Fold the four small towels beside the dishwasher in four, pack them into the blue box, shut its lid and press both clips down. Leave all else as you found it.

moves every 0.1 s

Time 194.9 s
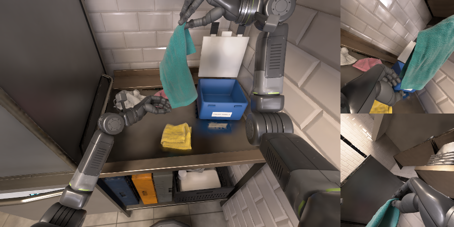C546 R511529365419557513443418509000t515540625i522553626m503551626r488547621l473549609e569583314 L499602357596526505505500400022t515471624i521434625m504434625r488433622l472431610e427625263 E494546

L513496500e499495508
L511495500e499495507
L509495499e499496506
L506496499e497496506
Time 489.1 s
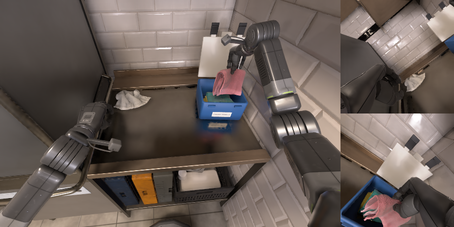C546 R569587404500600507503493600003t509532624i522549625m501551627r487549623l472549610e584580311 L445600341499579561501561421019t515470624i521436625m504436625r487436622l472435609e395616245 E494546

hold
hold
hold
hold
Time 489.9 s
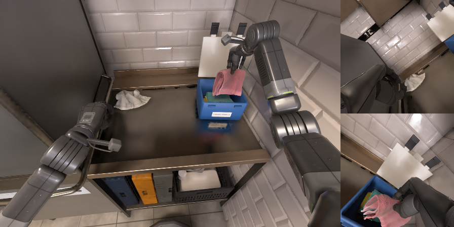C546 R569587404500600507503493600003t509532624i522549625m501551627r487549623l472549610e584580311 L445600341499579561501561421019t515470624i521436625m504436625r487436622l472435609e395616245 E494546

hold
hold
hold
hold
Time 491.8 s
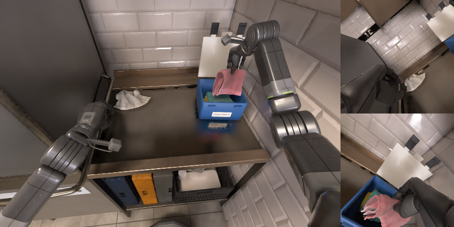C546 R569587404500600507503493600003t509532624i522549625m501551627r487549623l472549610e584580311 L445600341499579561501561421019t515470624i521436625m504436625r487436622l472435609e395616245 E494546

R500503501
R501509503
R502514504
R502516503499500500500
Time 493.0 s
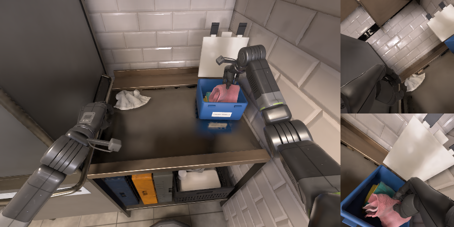C546 R570610405500600499503501600003t509532624i522549625m501551627r487549623l472549610e583587309 L445600341499579561501561421019t515470624i521436625m504436625r487436622l472435609e395616245 E494546

R500515508500500500500
R500512512501500500500
R500512514502500500500
R500513515504500500500
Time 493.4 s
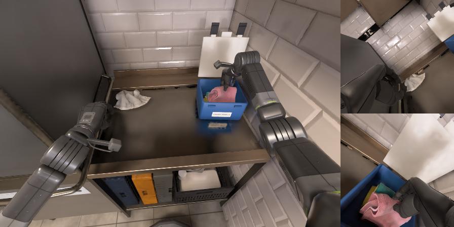C546 R570616411500600501503499600003t509532624i522549625m501551627r487549623l472549610e580586310 L445600341499579561501561421019t515470624i521436625m504436625r487436622l472435609e395616245 E494546

R500512514504500500500
R501512513504500500500
R501512513505501500500
R500513513505501500500
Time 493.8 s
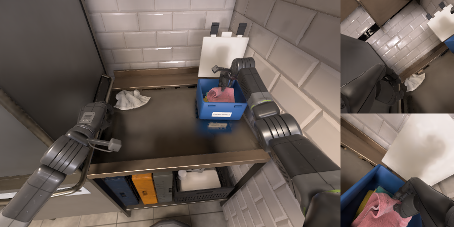C546 R570622417500600507503493600003t509532624i522549625m501551627r487549623l472549610e576585312 L445600341499579561501561421019t515470624i521436625m504436625r487436622l472435609e395616245 E494546

R500514512505500499500m504486492
R500515511505500499500
R500517510505500500500
R501515509504500500500
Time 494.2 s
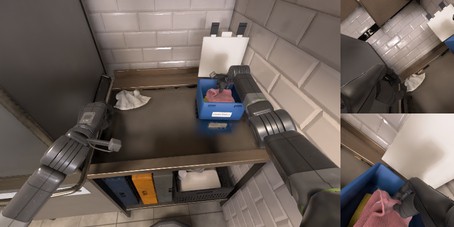C546 R571630423500599513503487599003t509532624i522549625m502551627r487550623l472549610e572582314 L445600341499579561501561421019t515470624i521436625m504436625r487436622l472435609e395616245 E494546

R500512506503500500500
R500508503
R500504500
hold
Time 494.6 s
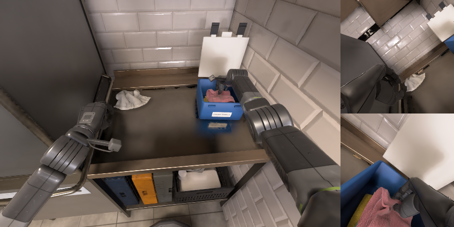C546 R571633424500599515503485599003t509532624i522549625m502551627r487550623l472549610e569579316 L445600341499579561501561421019t515470624i521436625m504436625r487436622l472435609e395616245 E494546

hold
hold
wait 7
R500499499501500500500
hold
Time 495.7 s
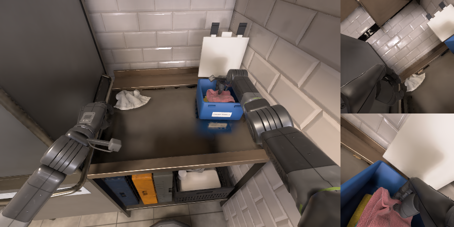C546 R571633424500599516503484599003t509532624i522549625m502551627r487550623l472549610e569580316 L445600341499579561501561421019t515470624i521436625m504436625r487436622l472435609e395615245 E494546

hold
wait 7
R500500499t510537484i496481490m503487492r500498499l500501500
R500501499t508523492i498494497m502497496r500504499l500504500
R500501499t507505499i499508500m502510500r500511499l499514500
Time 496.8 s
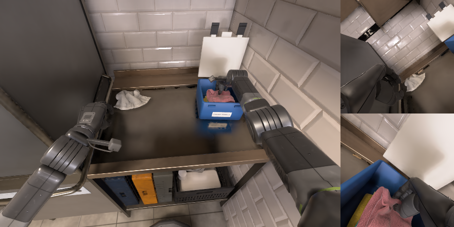C546 R571634424500599515503485599005t509533624i522552626m502553627r487552623l472551610e569580316 L445600341499579561501561421019t515470624i521436625m504436625r487436622l472435609e395616245 E494546

R500501499t506497500i499514500m503512498r500511499l500515500
R501501500t507495500i499514499m502511498r501509499l500511500
R500501499t505494501i499510499m501507498r501507499l501507500
Rt504496501i499504500m500502500r500504500
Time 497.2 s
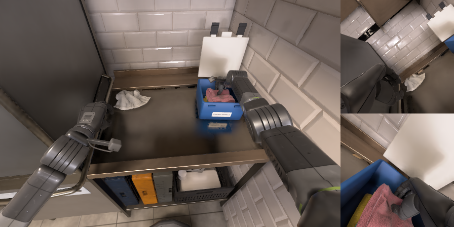C546 R571635424500599516503484599022t515530624i521567625m505566625r488564621l472565610e568579316 L445600341499579561501561421019t515470624i521436625m504436625r487436622l472435609e395615245 E494546

Rt503497500i500499500
Rt501501500i501500500m500501500r500498500l500499500
R500499499t500507499i500498500m500500499r500497500l500497500
Rt500512498i500496499m500498499r500497500
Rt501516495i499493498m500496499
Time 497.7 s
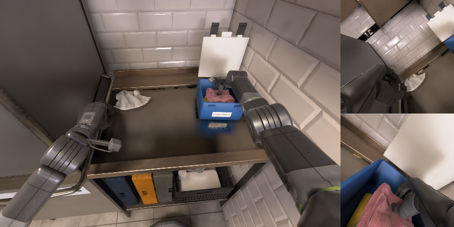C546 R571635424500599516503484599017t516534624i521565625m504566624r487563622l472564610e568579316 L445600341499579561501561421019t515470624i521436625m504436625r487436622l472435609e395616245 E494546

Ri500494498
Rt500506498i500497499r500499500
Rt500501500i500499500m500500501
Rt500498501i500501500r500499500
Rt500497501m500501500r500499500l500499500
Rt500497501i500501500
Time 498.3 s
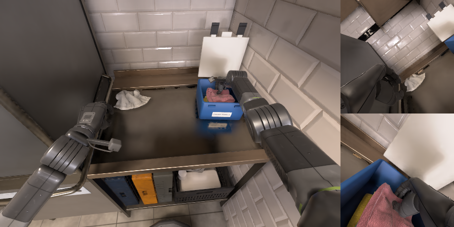C546 R571635425500599516503484599011t516538622i521564624m504564625r487561622l472563610e568579316 L445600341499579561501561421019t515470624i521436625m504436625r487436622l472435609e395616245 E494546

R500496498t500496501r500499500
R500490496
R501483495t500497501i500501500
R500478494i500501501m500500501
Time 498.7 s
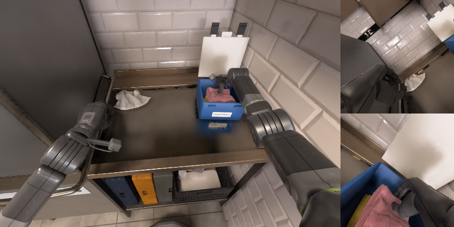C546 R571630423500599516503484599015t515535623i521565625m504564624r487560622l472563610e571582314 L445600341499579561501561421019t515470624i521436625m504436625r487436622l472435609e395616245 E494546

R498475493
R497474492t500495501i500499501r500504500l500504500
R495475491499499500500i500499500
R494475491r500504500
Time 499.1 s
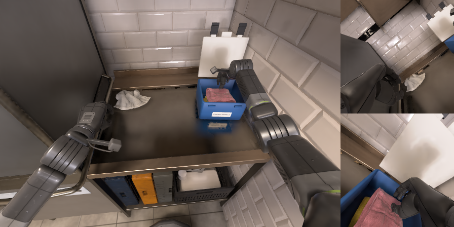C546 R569619420500599515502485599019t515530624i521564626m504565625r487564622l472566610e575585312 L445600341499579561501561421019t515470624i521436625m504436625r487436622l472435609e395615245 E494546

R493475491499499500500
R494476490499499500500
R495479491
R496484493499499501500
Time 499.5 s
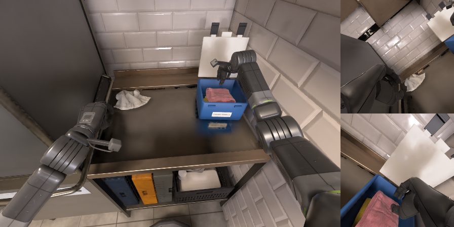C546 R567610417500599514501486599020t515530625i521564625m504565625r487565622l472567610e577586311 L445600341499579561501561421019t515470624i521436625m504436625r487436622l472435609e395616245 E494546

R497490496
R498495498500499500500
R499498499
hold
hold
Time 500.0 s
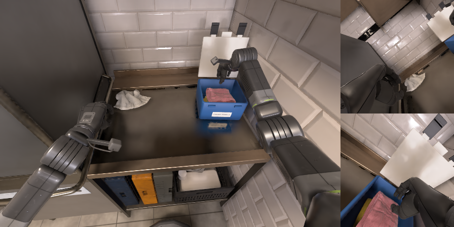C546 R566608416500599514500486599020t515530625i521564625m504565625r487565622l472567610e577585311 L445600341499579561501561421019t515470624i521436625m504436625r487436622l472435609e395616245 E494546

Le504504499
Le517514496
Le529522493
Le535524493
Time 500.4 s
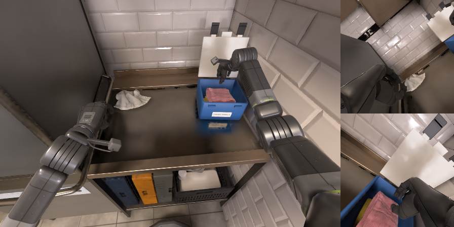C546 R566608416500599514500486599020t515530625i521564625m504565625r487565622l472567610e578585311 L445600341499579561501561421019t515470624i521436625m504436625r487436622l472435609e402621243 E494546

Le537522494
Le538519494
Le540517495
Le541515496
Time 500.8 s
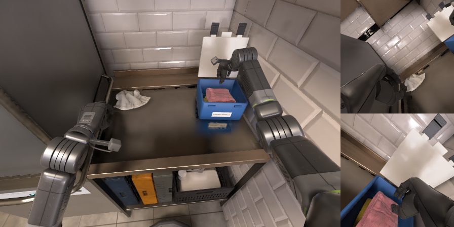C546 R566608416500599514500486599020t515530625i521564625m504565625r487565622l472567610e577585311 L445600341499579561501561421019t515470624i521436625m504436625r487436622l472435609e418629241 E494546

Le536511498
hold
hold
hold
